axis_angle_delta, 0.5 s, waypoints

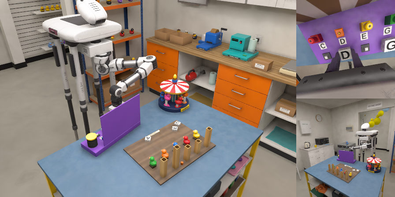R 572 -143 904, 0 0 -100, 11 -99 0, 33. Base. Camera 1635 -889 1846, -61 60 -52, 70 72 0

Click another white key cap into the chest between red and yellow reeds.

position: 0.0 0.0 0.0; rotation: 0.00 0.00 1.00 0.5; gripper: 4.3
base: 0.0 0.0 0.0
